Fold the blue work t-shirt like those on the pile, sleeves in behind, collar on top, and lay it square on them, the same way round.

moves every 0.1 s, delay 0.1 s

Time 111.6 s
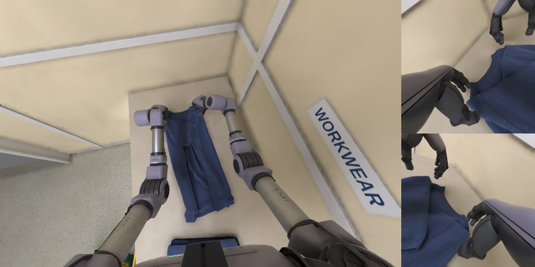C568 R495686363498600501437498578053t515513624i524581626m505581626r486581622l465582610e542632270 L442686350500600502484502401054t515488624i524419625m505418625r486418622l465419609e453641247

R497517507 L501518503
R497518507 L501517503
R497516505500500500500 L500515502
R499512503 L500513502
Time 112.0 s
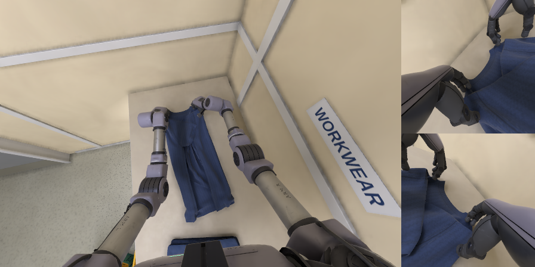C568 R493693366499600501437498578054t515513624i524581626m505582626r486581622l465582610e541626276 L442693351500600501484501401054t515488624i524419625m505418625r486418622l465419609e452641248

R500510501 L500510501
R500508500 L500508500
R500506500 L500507500
R500505500 L500506500
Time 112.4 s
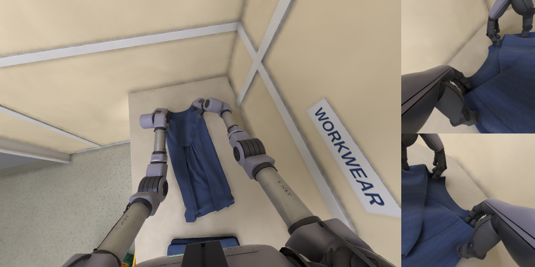C568 R493698367499600501437498578054t515513624i524581626m505582626r486581622l465582610e541621281 L442698352500600502484502401055t515488624i524419625m505418625r486418622l465419609e452640249

R500504500 L500504499t500499500
R500503500 L500505499
Rt499500500 Lt499498500
Rt499502500i500498500m500498500r500498500l500499500 L500504498t499497500i500502500m500502500r500502500l500502500
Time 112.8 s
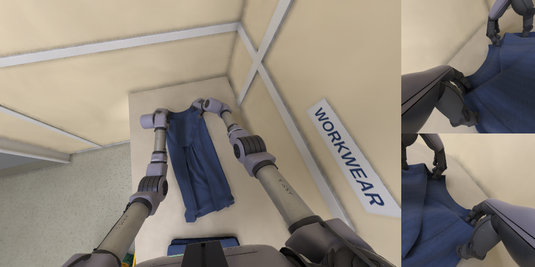C568 R493698367499600501437498578055t516511624i524581626m505581625r486581622l465582610e540619282 L442698352500600501484501401056t515490624i524419625m505419625r486418622l465419609e452640249

R501503498t500508500i500496500r500495500l501496500 Lt500492500i500504500r500504500l501503500
Rt501523497i499489499m500494499r501494500l501494500 Lt501475496i499512499m500506499r501506500l501505500
R501503498501500500500t502540489i499481496m500489497 L500504498501500500500t503458489i498520496m500511498l501504500
Rt504547483i498477494m500486497r500495500l501495500 Lt505453483i498523494m500514497r500505500l501505500
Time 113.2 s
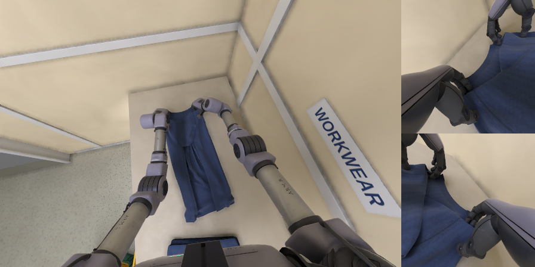C568 R493698367499600501437498578038t516522624i523574625m505577625r487576622l466577610e540619282 L442698352500600501484501401039t515479623i523427625m505423625r487423622l466423609e452640249

R500502499501500501500t503530487i499482495m500486497r501493500l501493500 Lt504469487i499518495m500514497r501507500l501507500
Rt501510496i499490498m500491499r501493500l501493500 L500501500501501500500t501488495i499511497r501508500l502507500
Rt500499501i500494499m500497500r500496500l501496500 Lt500499501i499507499m500503500r500504500l501504500
Rt499486506i500501501m500502502r500499500l500499500 L500501499501500499500t499512506i500499501m500498502l500501500
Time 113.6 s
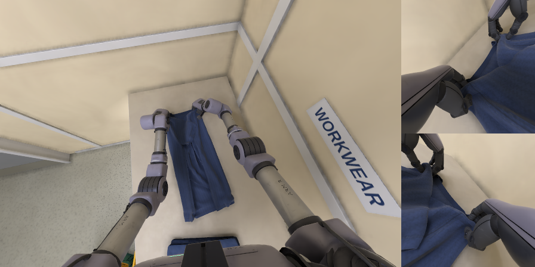C568 R493699367498600502437497578000t517549616i522562623m505564623r487569622l467569610e541620281 L442699352500600503484503401001t517452617i522437623m505435623r487432622l467431609e452640249

Rt498476508i501507502m500505502r500501500l500501500 Lt498522508i501494502m500495503r500499500l500498500
R501501499501500500500t498479507i501506502m500503502r500499500l500499500 Lt498521507i500495502m500497502r500501500l500501500
Rt499484504i501506502 L500501499500500500500t499517504i500495502l500501500
R501503497500500501500t499495502i500501501r500497499l500498500 Lt499507502i500499501m500501501r500502500
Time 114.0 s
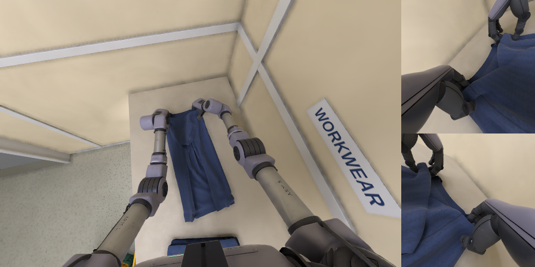C568 R493698367498600504437496578023t516530623i522567625m505568625r487568622l467569610e541621280 L442698352501600504484504401022t515470624i522433626m505433625r487432622l467431609e452641248

R501503497t499498501i500501500r500496500l501497500 L500503498501500500500t500498500i500502500m500501500r500505500l501504500
R501504497500500500500t501513497i499493498m500497499r500495500l501495500 L500504497t501487497i499508498m500503499r501506500l501506500
R501504497501500500500t503528489i499484495m500492497 L500504497501500500500t503472490i499515495m500507497
R501503497501500501500t505541479i498478492m500488496 Lt505460480i498521492m500511496r500503500l501503500
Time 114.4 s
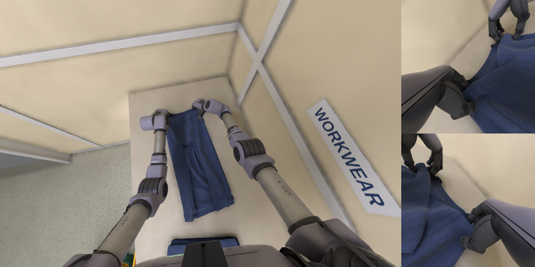C568 R493699367497600504437495578007t516540621i522561623m505564624r488563622l468564610e541622279 L442699352501600505484505401007t516460622i522440624m505436624r488437622l468437609e452641247

R500502499501500501500i499483493m500490496r500498500l500498500 L500502499501500500500t505467481i499518492m500510496r500502500l500502500
R500501499501500501500t504525485i499483493m500491497r500497500l500498500 L500501499501500500500i498519492m500509497r500503500l500502500
R500501499501500501500t505525486i498482493l501497500 L500502499501500500500l501502500
Rt505525485i498480492m500490497r500497500 L500502499501500500500t505471482i498521492m500510497r500503500l501502500
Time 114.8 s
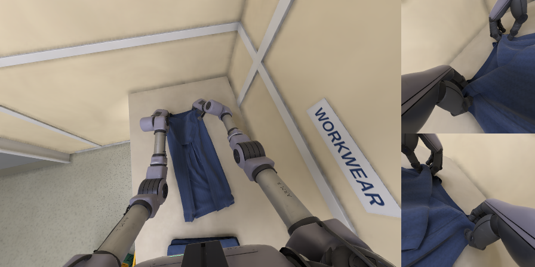C568 R493699367495600505438493578000t515547619i522561624m505561623r488561622l469562610e541624278 L442699352501600507484507402001t516455620i522439624m505439624r488439622l469439609e452642247

R500501499501500501500t505526484r500497500l501497500 L500502499501500499500t505470482i498521491r500503499l501503500
Rt505526484i498478491m500489496r500497500 Li498522491m500510496r500503499
Rt505527484r500497499l500498500 Lt505469481m500511496r500503499
Rm500489496 Li498523491r500503500l500501500
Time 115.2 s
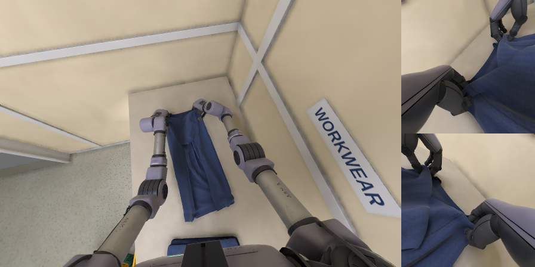C568 R493699367494600507438491578000t515548619i522561625m505561624r488558622l470558610e541625277 L442699352502600508484509402000t516455621i522439625m505439624r488441622l470442609e451642246

R500502499t505528483i498477490m500488495r500498500l500498500 L500502499i498523490r500503500l500501500
Rr500498500 Lt505468480m500512495r500503500l500501500
Rt505528482i498476490r500497500l500498500 Li498524490l500501500
Rm500487495 Lr500503499l500501500
hold
Rt506529481i498476489 Li498524489m500512495l500501500
Rm500487494r500498499l500499500
Rt506530481
hold
Ri498475489
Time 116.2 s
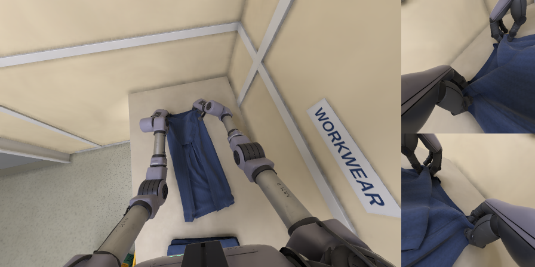C568 R493699367494600507438491578000t515548620i522560625m505560625r489555622l470555610e541625277 L442699352502600509484509402000t516455621i522440625m505440625r488443622l470444609e451642246

R501502498 L500502499
R501497498499500501500r500498500 L500497498500499499500
R501492498499500503500l500499500 L500492497501500498500t505467480
R501489498499500503500m500486494 L500488497501500497500r500502500
R501486498499500503500t506530480 L500486498501500497500i498525489m500513495
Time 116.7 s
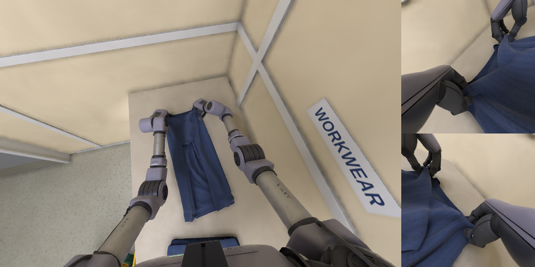C568 R493696366492599506438490578000t515548620i522560626m505559625r489554622l470554610e542627275 L442696351504599509484510402000t516454621i522439625m505440625r488444622l470444609e451643245

R501485498499500503500 L500486498501500496500t505467479r500502500l500501500
R502486497500500504500t506531480i498474488r500499500 L500486497501500496500
R502485496500500504500 L500484497501500496500i498526488m500514494l500501500
R502483496500501504500 L501483496502500496500t506467479l500501500
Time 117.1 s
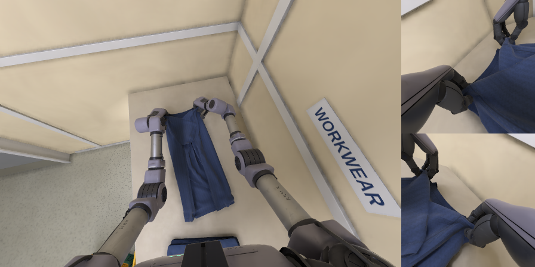C568 R493691365487599505438488578000t515548620i522560626m505559626r489553622l470554610e544631272 L442691350509599511485512402000t516454621i522439626m505440626r489446622l470445609e450644243

R501481495501501504500l500499500 L501482495502501496500
R502481494501500503500m500486493r500499500 L501482493502501496500r500501500
R503481493500500503500 L501480493502501496500i498527488
R503480493500500504500 L501480493502501495500m500514493
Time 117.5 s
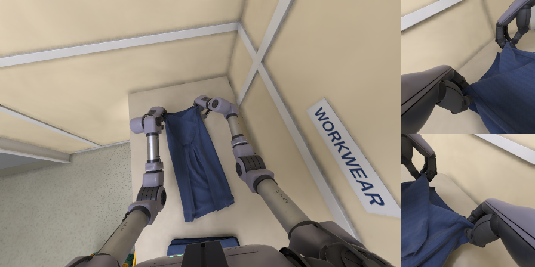C568 R494682363482598507440483578000t515549620i522560626m505559626r489553622l471553610e546636266 L443682347515598514485517403000t516454621i522439626m505440626r489446622l470446609e449646239

R503479493501500504500 L501479492502501495500
R503479492501500504500 L502479491502501496500t506466478r500501499
R503479491501500504500 L503479491502500496500
R504480491500501504500 L503480492502500495500
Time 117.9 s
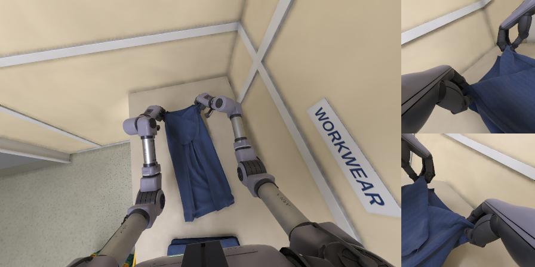C568 R495672359476597508441478578000t515549620i522560626m505559626r489552622l471553610e548639262 L444672344522596518485521403000t516454621i522439626m505440626r489447622l470446609e448648235

R503482491500501504500 L502481492502501495500
R503481491501500504500 L501481491502501496500
R503482491502500503500 L501483490503501496500
R504484491502500503500 L503484490503501496500
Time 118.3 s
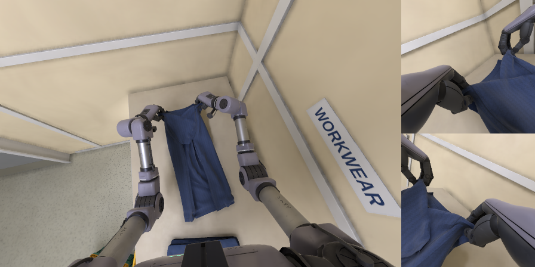C568 R496664355470595510443474578000t515549620i522560626m505559626r489552622l471553610e550642258 L445664340528594521486525404000t516454621i522439626m505440626r489447621l470446609e447649232

R504483490502500503500 L503483490503500497500
R504483490502500503500 L503483490503500497500
R503484490503500503500 L503484490503500497500
R503485489503501504500 L502485489504500497500
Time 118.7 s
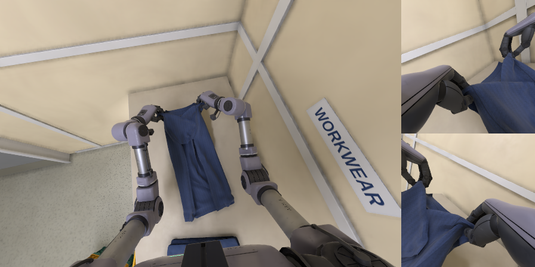C568 R498656351466593514445469577000t515549620i522560626m505559626r489552622l471553610e552644254 L447656336532591525487531406000t516453621i522439626m505440626r489447621l470446609e447650228

R504485489502501504500 L503485489504500497500
R505485489502500503500 L504484488503500497500
R504485489503500503500 L504484488503501497500
R504485488503500503500 L503486488504501497500
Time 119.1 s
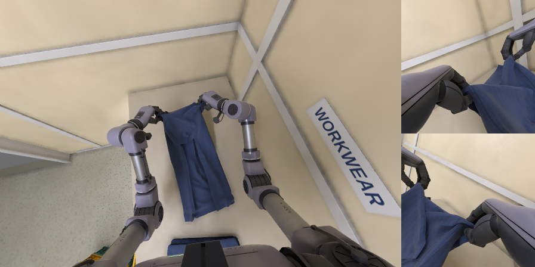C568 R499650347462591517447463576000t515549620i522560626m505559626r489552622l471553610e554646251 L448650331536589530488536407000t516453621i522439626m505440626r489447621l470446609e447651225

R504486487503501503500 L503487487504500497500
R505486487502501504500 L504486487503500497500
R505487487502500504500 L504486487503500497500m500515493
R504488488503500503500 L503488488503500497500
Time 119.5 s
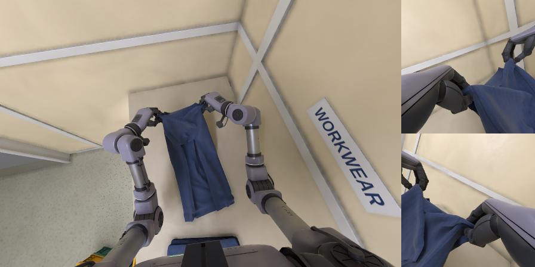C568 R501644341458588522450457575000t515549620i522560626m505559626r489552622l471553610e557648246 L450644326539585534490541409000t516453621i522439626m505440626r489447621l470446609e447652220

R502493492 L502493492
hold
Ll500501500
R500499501
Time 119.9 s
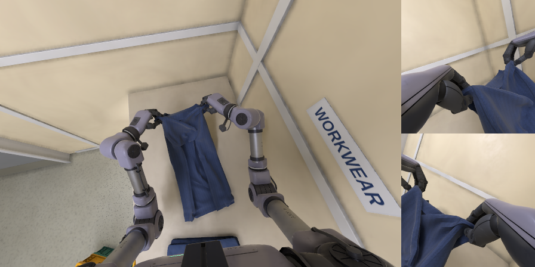C568 R502641338456586524451454574000t515549620i522560626m505559626r489552622l471553610e559649244 L451640322542583536491544411000t516453621i522439626m505440626r489447621l470446609e447653217

L500500500
hold
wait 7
R500500501 L500500501 B499500500
R500500503 L499500503 B498500500
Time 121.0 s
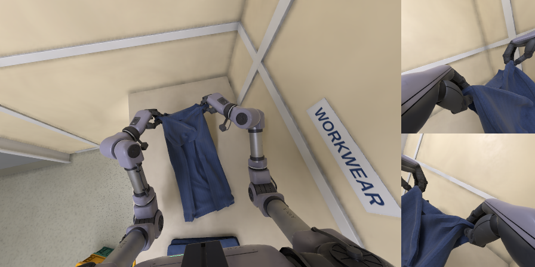C568 R502640338456586524451454574000t515549620i522560626m505559626r489552622l471553610e559649244 L451640323542583536491544410000t516453621i522439626m505440626r489447621l471447609e447653217

R499500504 L499500504 B496500500
R499500505 L499499505 B495500500
R499500505 L499500505 B494499500
R498500506 L498500506 B493499500
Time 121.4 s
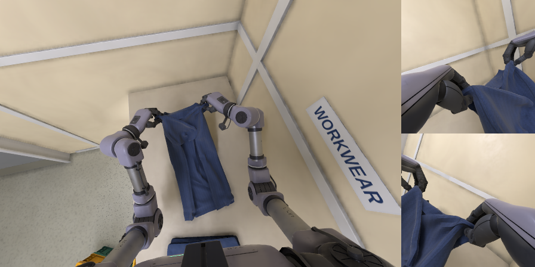C568 R502640340456586524451454574000t515549620i522560626m505559626r489552622l471553610e558648245 L450640324542583536491544410000t516453621i522439626m505440626r489447621l471447609e447653219

R498500508 L498500508 B492499500
R498500509 L498500509 B491499500
R498499510 L498499510 B490499500
R498500511 L498500511 B489499500
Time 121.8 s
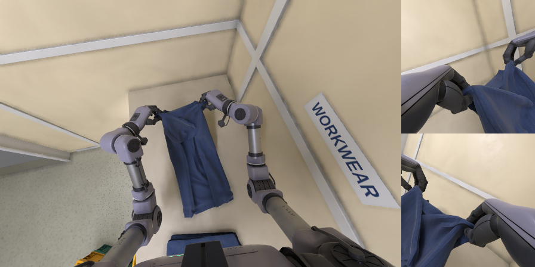C568 R501640343456586524451454574000t515549620i522560626m505559626r489552622l471553610e557647248 L450640327542583536491544410000t516453621i522439626m505440626r489447621l471447609e445652222

R497500511 L497500511 B488499500
R497500512 L497500512 B488498500
R497500513 L497500513 B487498500
R497499515 L497499514501500500500 B486498500
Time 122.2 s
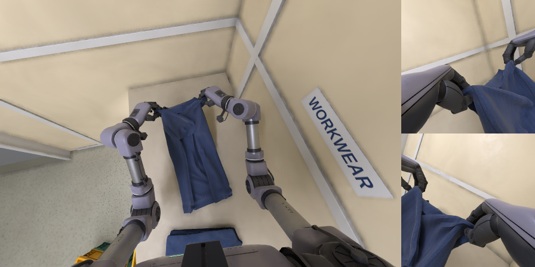C568 R500641349456587524451454574000t515549620i522560626m505559626r489552622l471553610e556645252 L448641333542583536491544410000t516453621i522439626m505440626r489447621l471447609e443651226

R497500514 L496500514 B485498500
R497500515 L496500515 B484498500
R497500515 L497500515 B484498500
R496499516 L496499516 B484498500
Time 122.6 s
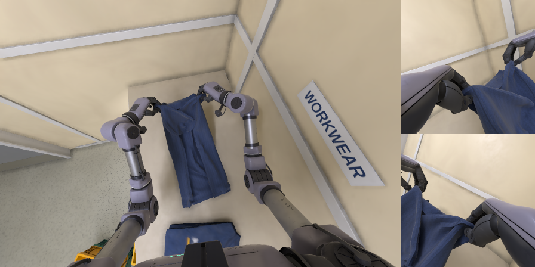C568 R499641354456586524451454574000t515549620i522560626m505559626r489552622l471553610e554643257 L447641339542583537491544411000t516453621i522439626m505440626r489447621l471447609e442649231

R496500516 L496499517 B484498500
R496500516 L497500516 B484498500
R496500516 L497500515 B483498500
R496499517 L496500516 B483498500
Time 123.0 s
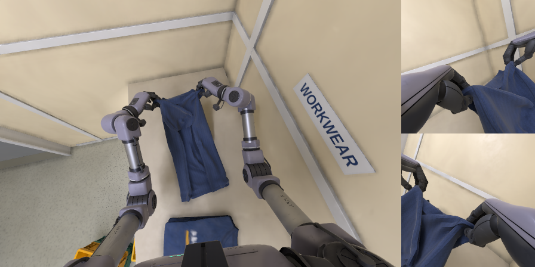C568 R497641361456587524451454574000t515549620i522560626m505559626r489552622l471553610e552639262 L446640346542583537491544411000t516453621i522439626m505440626r489447621l471447609e440647237

R497500515 L495500516 B483499500
R497499516 L496499517 B484498500
R496499515 L496499515 B484498500
R497500516 L497500515 B484498500
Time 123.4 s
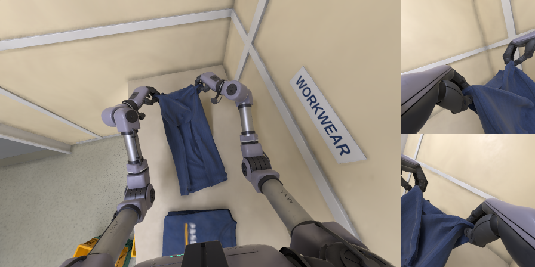C568 R495640369456586524451454574000t515549620i522560626m505559626r489552622l471553610e551634268 L444640354542583537491544411000t516453621i522439626m505440626r489447621l471447609e438643243

R497500515 L496500515 B484498500
R497500514 L496500514 B486498500
R497499515 L497499514 B486499500
R497500513 L497499513 B487499500
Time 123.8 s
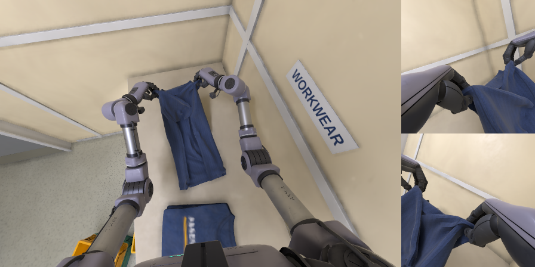C568 R494641376456587524451454574000t515549620i522560626m505559626r489552622l471553610e549629274 L442641360542583537491544411000t516453621i522439626m505440626r489447621l471447609e437640248

R496499512 L497500512 B487498500
R497500511 L498500511 B488498500
R498499511 L498500511 B489499500
R498499510 L497499510 B490499500
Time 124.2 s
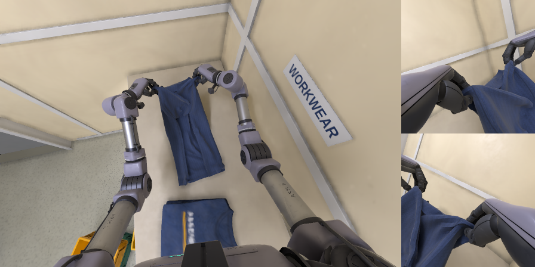C568 R493641381456586524451454574000t515549620i522560626m505559626r489552622l471553610e548626278 L441641365542583537491544411000t516453621i522439626m505440626r489447621l471447609e436638252

R498500509 L497499509 B490499500
R499500508 L499500508 B491499500
R498500506 L499501506 B493499500
R498499506 L498499506 B495499500
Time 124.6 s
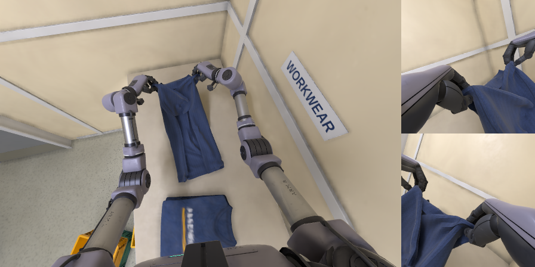C568 R492641385456586524451454574000t515549620i522560626m505559626r489552622l471553610e547622281 L440641369542583537491544411000t516453621i522439626m505440626r489447621l471447609e436636255

R499499505 L498498505 B496499500
R500500504 L499500503 B497500500
L500501502 B498500500
R500500501
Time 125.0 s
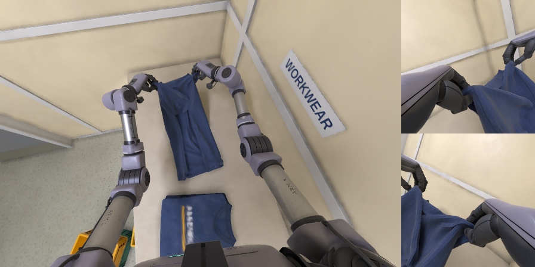C568 R491640387456586524451454574000t515549620i522560626m505559626r489552622l471553610e547619283 L440641371542583537491544411000t516453621i522439626m505440626r489447621l471447609e435634257

hold
hold
hold
hold
B498500500
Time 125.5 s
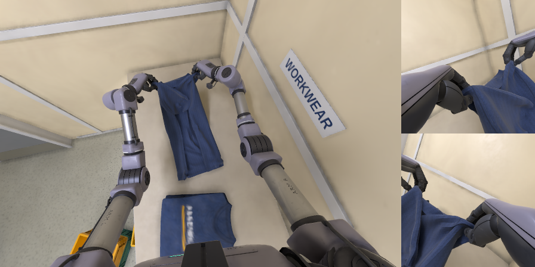C568 R491640387456586524451454574000t515549620i522560626m505559626r489552622l471553610e547619283 L440641371542583537491544411000t516453621i522439626m505440626r489447621l471447609e435634257

B491499500
B479497499
B465494498
B454493498
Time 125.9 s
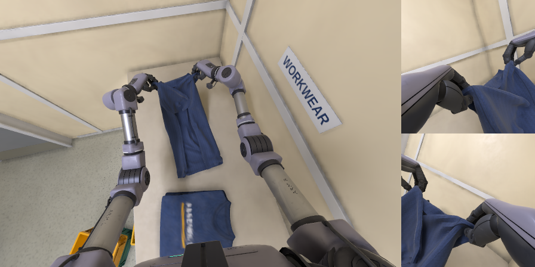C568 R491640387456586524451454574000t515549620i522560626m505559626r489552622l471553610e546619284 L440640372542583537491544411000t516453621i522439626m505440626r489447621l471447609e435634259

B445492498
B441491497
B440491497
B442491498
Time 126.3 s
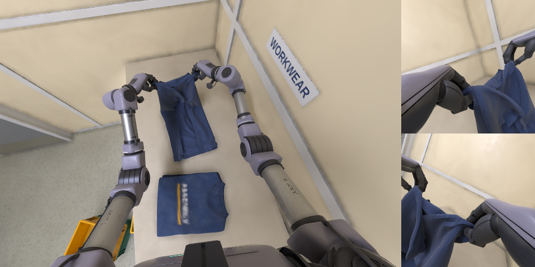C568 R491641387456587524451454574000t515549620i522560626m505559626r489552622l471553610e546619286 L440641371542583537491544411000t516453621i522439626m505440626r489447621l471447609e434634260

B446492498
B455493498
B465495498
B477497499
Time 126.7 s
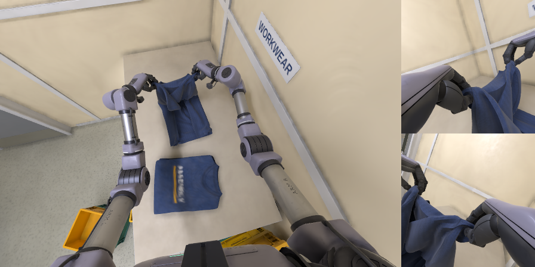C569 R491641387456586524451454574000t515549620i522560626m505559626r489552622l471553610e546619285 L440641371542583537491544411000t516453621i522439626m505440626r489447621l471447609e435634259

B491498500
hold
hold
hold
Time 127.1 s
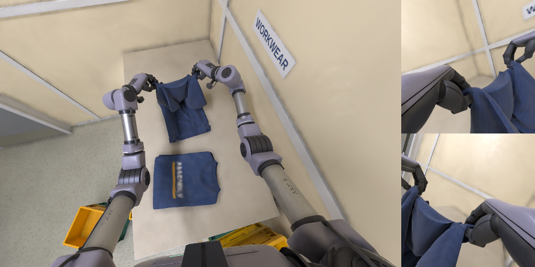C568 R491640387456586524451454574000t515549620i522560626m505559626r489552622l471553610e547619283 L440640372542583537491544411000t516453621i522439626m505440626r489447621l471447609e435634257

hold
hold
hold
hold
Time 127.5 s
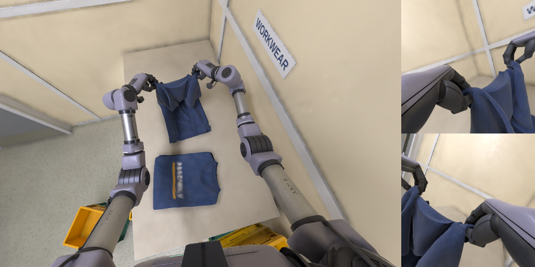C568 R491640387456586524451454574000t515549620i522560626m505559626r489552622l471553610e547619283 L440641371542583537491544411000t516453621i522439626m505440626r489447621l471447609e435634257

hold
hold
hold
hold
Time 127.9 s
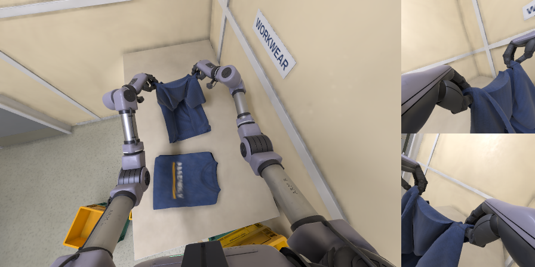C568 R491640387456586524451454574000t515549620i522560626m505559626r489552622l471553610e547619283 L440641371542583537491544411000t516453621i522439626m505440626r489447621l471447609e435634257

hold
hold
hold
hold
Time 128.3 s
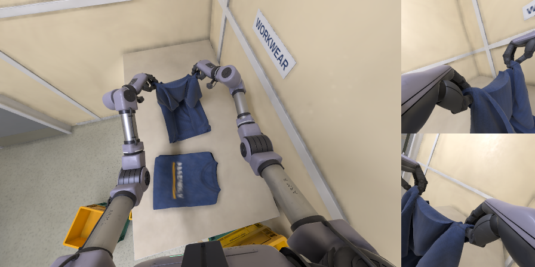C568 R491640387456586524451454574000t515549620i522560626m505559626r489552622l471553610e547619283 L440641371542583537491544411000t516453621i522439626m505440626r489447621l471447609e435634257

hold
hold
hold
hold
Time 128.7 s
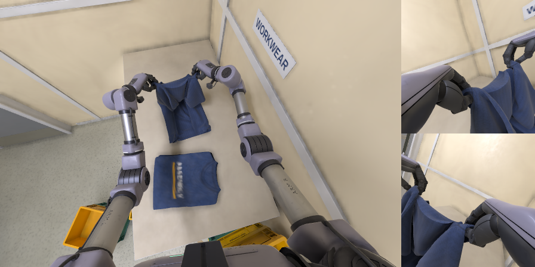C568 R491640387456586524451454574000t515549620i522560626m505559626r489552622l471553610e547619283 L440641371542583537491544411000t516453621i522439626m505440626r489447621l471447609e435634257

hold
hold
hold
R502505495501500501500 L501505494501499500500
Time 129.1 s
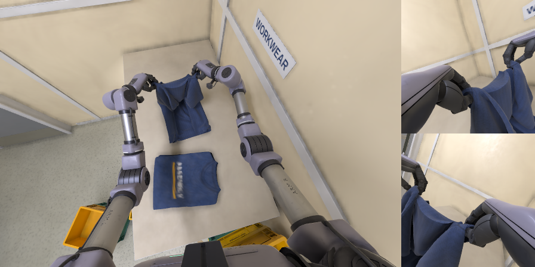C568 R491640387456586524451454574000t515549620i522560626m505559626r489552622l471553610e547619283 L440641371542583537491544411000t516453621i522439626m505440626r489447621l471447609e435634257

R505510490502500502500 L502510489503499500500
R506513487502500502500 L503513485503499500500
R505512488502500502500 L503512487503499500500
R505511489503501502500 L503512488503499500500
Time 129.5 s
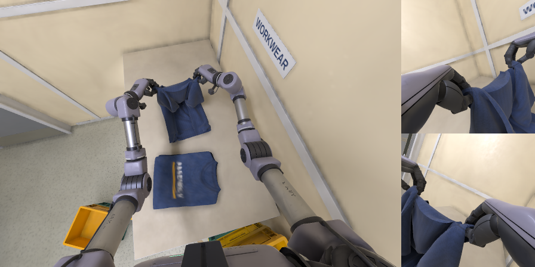C568 R493645382454584527452451573000t515549620i522560626m505559626r489552622l471553610e548626277 L441645366541581541492548413000t516453621i522439626m505440626r489447621l471447609e437640250

R506513488503501502500 L503512486503498500500
R505514487502500502500 L503513486503498500500
R505513487502500502500 L503513487503499499500
R505513487502500503500 L503513487503499499500
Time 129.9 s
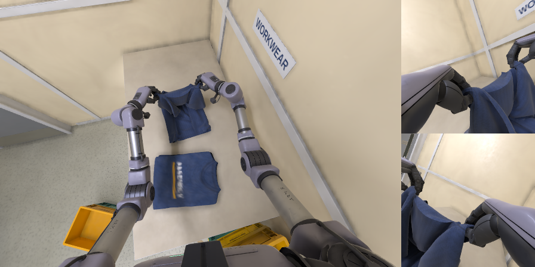C568 R495650377452582530454447571000t515549620i522560626m505559626r489552622l471553610e549632272 L442650361540580545494552415000t516453621i522439626m505440626r489447621l471447609e438644244

R506514487502500503500 L502513486503499500500
R506515487502500502500 L503514485503499500500
R506515486502501501500 L503515485503499500500
R505515486503501501500 L504516485503498501500
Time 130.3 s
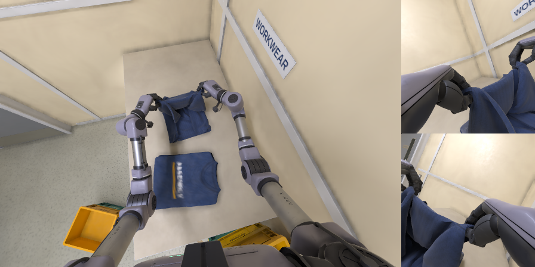C568 R498657371449579533456443569000t515549620i522560626m505559626r489552622l471553610e551639263 L443657354539577550496556417000t516453621i522439626m505439626r489447621l471447609e440649233

R505516486503500501500 L504516484503498501500
R506516485502500502500 L504516483503499500500
R506517485502501502500 L503516484503499500500
R505517485502501501500 L503517484502498501500r500501500
